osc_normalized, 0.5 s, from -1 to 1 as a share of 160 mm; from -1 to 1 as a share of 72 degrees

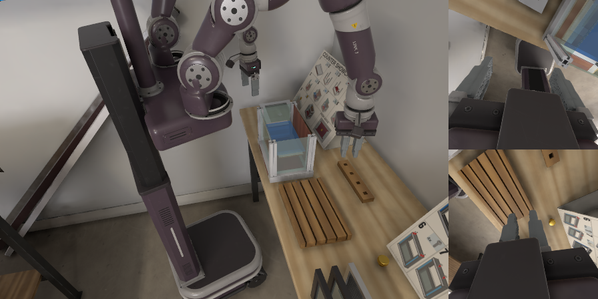R 392 -381 261, 0 0 -100, 82 -57 0, 20. L 358 149 248, -1 0 -100, -9 -100 0, 94. Base. Camera -127 -811 813, 25 73 -64, 90 -41 -12

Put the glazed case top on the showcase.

[-0.002, 0.001, 0.001, 0.000, 0.000, 0.000, 0.57, 0.463, 0.119, -0.504, -0.001, 0.001, -0.077, -1.00, 0.000, 0.000, 0.000]
